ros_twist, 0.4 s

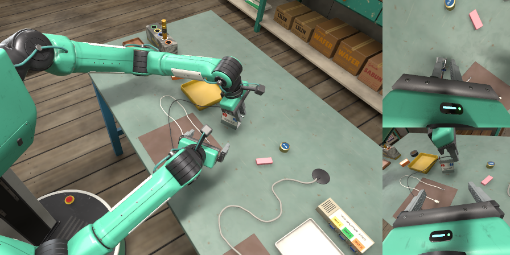R 569 356 134, 5 86 -50, 100 -6 0, 110. L 629 522 108, 31 16 -94, -18 -96 -22, 20. Camera 708 -178 869, -22 59 -78, 92 38 3

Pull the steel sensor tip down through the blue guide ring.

right_twist: {linear: {x: 0.000, y: 0.000, z: 0.000}, angular: {x: 0.00, y: 0.00, z: 0.00}}
right_gripper: {position: 0.110}
left_twist: {linear: {x: 0.005, y: 0.002, z: -0.013}, angular: {x: 0.00, y: 0.01, z: 0.00}}
left_gripper: {position: 0.017}
